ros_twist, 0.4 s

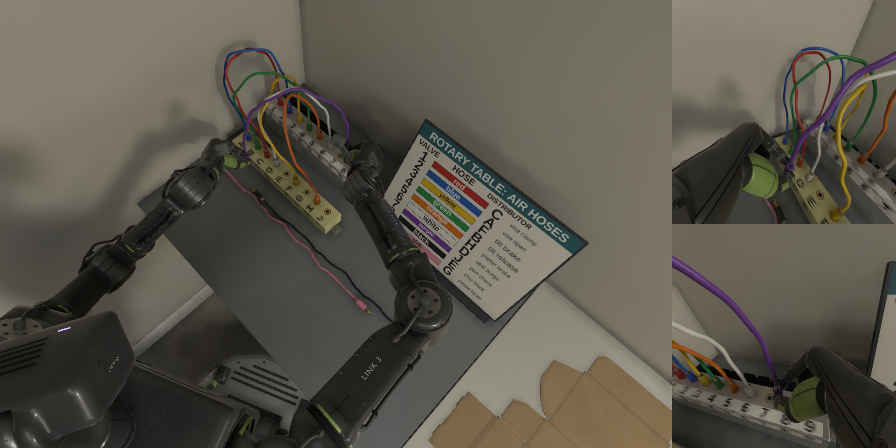R 717 -84 141, 30 60 -74, 89 -45 0, 2, tips 16 34 124, 16 57 125, 7 46 62, -11 44 55, -22 42 50. L 600 145 161, 54 -41 -73, -61 -79 0, 2, tips 13 -34 124, 16 -57 126, 6 -45 63, -10 -44 56, -22 -42 50. Base. Camera 135 -258 1034, 39 14 -91, 35 -93 1

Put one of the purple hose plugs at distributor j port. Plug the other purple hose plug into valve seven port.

right_twist: {linear: {x: 0.000, y: -0.004, z: -0.001}, angular: {x: 0.00, y: 0.00, z: 0.00}}
right_gripper: {position: 0.000}
right_thumb: {thumb_x: -0.003, thumb_y: -0.003, thumb_z: 0.002}
right_index: {index_x: 0.000, index_y: 0.000, index_z: 0.000}
right_middle: {middle_x: 0.000, middle_y: -0.003, middle_z: 0.003}
right_ring: {ring_x: 0.000, ring_y: -0.003, ring_z: 0.000}
right_little: {little_x: 0.000, little_y: 0.000, little_z: 0.000}
left_twist: {linear: {x: 0.000, y: -0.001, z: -0.001}, angular: {x: 0.00, y: 0.00, z: 0.00}}
left_gripper: {position: 0.000}
left_thumb: {thumb_x: 0.000, thumb_y: 0.000, thumb_z: 0.000}
left_index: {index_x: 0.000, index_y: 0.000, index_z: 0.000}
left_middle: {middle_x: 0.000, middle_y: 0.000, middle_z: 0.000}
left_ring: {ring_x: 0.000, ring_y: 0.000, ring_z: 0.000}
left_little: {little_x: 0.000, little_y: 0.000, little_z: 0.000}
cmd_vel: {linear: {x: 0.000, y: 0.000}, angular: {z: 0.000}}
